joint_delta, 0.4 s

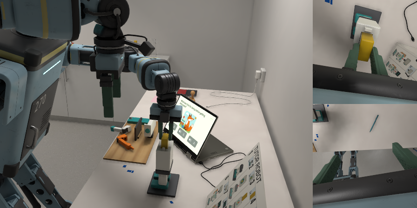R joints 3 134 30 103 132 -88 30, 409 -346 491, 0 0 -100, 0 -100 0, 110. L joints 106 2 -92 65 88 -87 -37, 544 -23 223, 0 0 -100, 99 -17 0, 24. Torso joints 466. Base. Camera 520 -991 757, -1 92 -39, 100 2 1

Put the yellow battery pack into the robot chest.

R499500500500500501500500 L485499479494496526498476 B500500500
